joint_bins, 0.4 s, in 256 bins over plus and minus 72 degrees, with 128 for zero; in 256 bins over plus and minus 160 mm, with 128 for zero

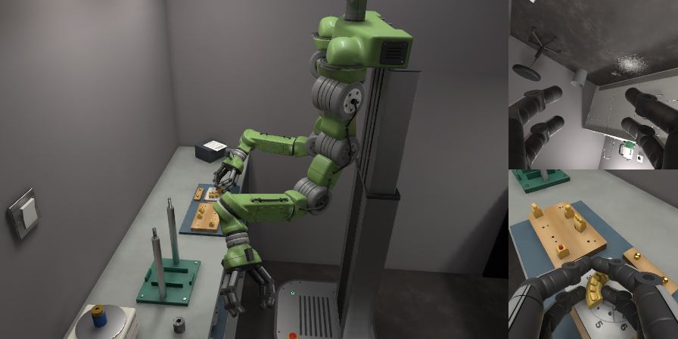R joints 16 -14 16 87 81 -91 36, 487 -109 852, 44 69 -57, 84 -54 0, 0, tips 18 -7 146, 18 6 146, -18 15 147, -18 -15 147. L joints 40 -8 27 91 98 109 139, 285 611 956, -30 70 -64, -78 -57 -26, 66, tips 18 41 147, 18 -41 147, -18 -41 147, -18 41 147. Torso joints 779. Base. Camera 228 1288 1711, 7 -87 -48, -100 -9 1

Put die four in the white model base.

127 129 128 127 128 129 129 1 128 128 128 128 128 128 128 128 128 128 128 128 128 128 128 128 128 128 128 134 128 128 128 128 128 128 128 128 128 128 128 128 128 128 128 128
